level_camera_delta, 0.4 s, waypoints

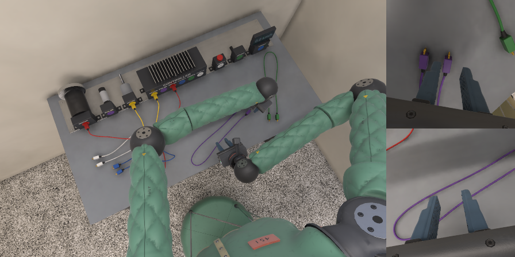R 134 1033 225, -31 70 64, 90 0 44, 31. L 290 1077 408, 0 100 0, 68 0 -73, 28. Base. Camera 1141, 1 96 27, 100 -1 0

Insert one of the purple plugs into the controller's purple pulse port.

R499501499 L496550501500495500500 B500500500
